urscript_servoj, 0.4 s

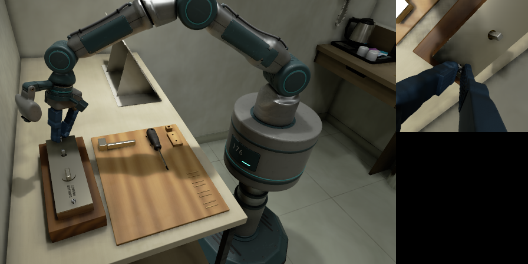R joints 24 54 65 9 50 42, 730 -279 89, 24 3 -97, 92 31 23, 9. Torso joints 164. Base. Camera 881 482 658, -56 -58 -59, -77 63 11
servoj([0.4211, 0.9398, 1.1290, 0.1654, 0.8709, 0.7364])
rq_move(231)
set_torso([0.164])
set_base([0.000, 0.000, 0.0000])

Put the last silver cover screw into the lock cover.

servoj([0.4203, 0.9415, 1.1289, 0.1646, 0.8692, 0.7371])
rq_move(255)
set_base([0.000, 0.000, 0.0001])
